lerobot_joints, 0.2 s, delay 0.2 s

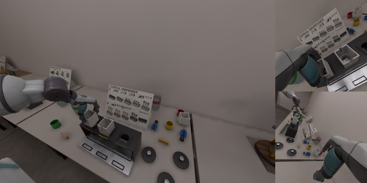R joints 126 91 -97 111 -51 57 130, 578 -421 364, 13 22 -97, 49 83 26, 60, tips 21 3 153, 21 112 154, 8 55 93. L joints 87 106 -74 136 72 -56 36, 444 466 233, -17 1 -99, -99 2 17, 62, tips 21 -15 153, 30 -97 155, 6 -98 155. Torso joints 481. Base. Camera 197 35 684, 76 33 -56, 39 -92 0
{"right_j1.pos": 125.6, "right_j2.pos": 91.2, "right_j3.pos": -97.4, "right_j4.pos": 110.6, "right_j5.pos": -51.0, "right_j6.pos": 57.3, "right_j7.pos": 130.1, "right_grip.pos": 50, "right_thumb_x.pos": 21.3, "right_thumb_y.pos": 3.5, "right_thumb_z.pos": 153.3, "right_index_x.pos": 21.0, "right_index_y.pos": 112.4, "right_index_z.pos": 154.4, "right_middle_x.pos": 8.4, "right_middle_y.pos": 54.7, "right_middle_z.pos": 92.5, "left_j1.pos": 86.6, "left_j2.pos": 105.6, "left_j3.pos": -73.6, "left_j4.pos": 135.5, "left_j5.pos": 72.2, "left_j6.pos": -55.8, "left_j7.pos": 36.0, "left_grip.pos": 52, "left_thumb_x.pos": 21.4, "left_thumb_y.pos": -14.6, "left_thumb_z.pos": 153.3, "left_index_x.pos": 30.3, "left_index_y.pos": -97.0, "left_index_z.pos": 154.6, "left_middle_x.pos": 6.2, "left_middle_y.pos": -97.6, "left_middle_z.pos": 154.7, "t1.pos": 481.4, "forward.pos": 0.0, "left.pos": 0.0, "turn_left.pos": 0.0}

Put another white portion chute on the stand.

{"right_j1.pos": 125.6, "right_j2.pos": 91.2, "right_j3.pos": -97.4, "right_j4.pos": 110.6, "right_j5.pos": -51.0, "right_j6.pos": 57.3, "right_j7.pos": 130.1, "right_grip.pos": 50, "right_thumb_x.pos": 21.4, "right_thumb_y.pos": 3.8, "right_thumb_z.pos": 153.3, "right_index_x.pos": 21.1, "right_index_y.pos": 113.2, "right_index_z.pos": 154.4, "right_middle_x.pos": 8.4, "right_middle_y.pos": 54.9, "right_middle_z.pos": 92.0, "left_j1.pos": 85.9, "left_j2.pos": 104.4, "left_j3.pos": -73.8, "left_j4.pos": 134.8, "left_j5.pos": 71.7, "left_j6.pos": -56.6, "left_j7.pos": 36.8, "left_grip.pos": 40, "left_thumb_x.pos": 22.8, "left_thumb_y.pos": -33.7, "left_thumb_z.pos": 151.3, "left_index_x.pos": 29.9, "left_index_y.pos": -84.4, "left_index_z.pos": 153.1, "left_middle_x.pos": 5.6, "left_middle_y.pos": -89.1, "left_middle_z.pos": 153.3, "t1.pos": 481.4, "forward.pos": -0.1, "left.pos": 0.0, "turn_left.pos": 0.0}
